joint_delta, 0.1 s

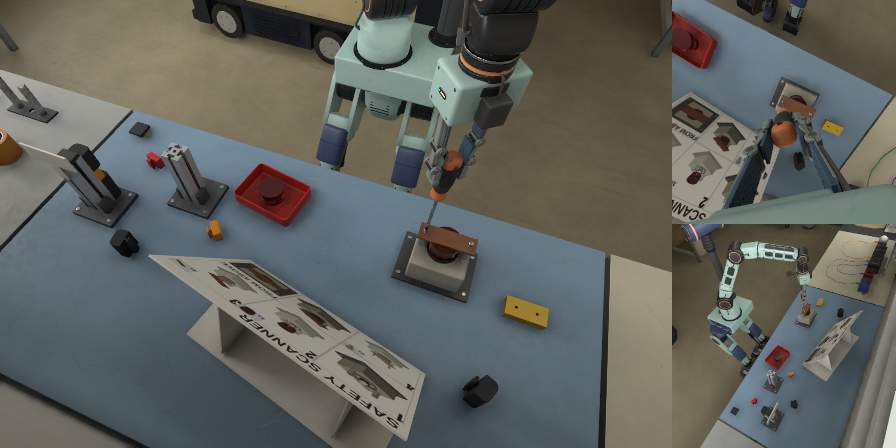R joints -34 22 -8 80 2 77 -14, 485 242 1100, 1 0 -100, -64 77 -1, 32. Torso joints 323. Base. Camera 922 234 1573, -49 -20 -84, -37 93 0

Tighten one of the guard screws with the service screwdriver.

R473505459498522502759469 B500500500
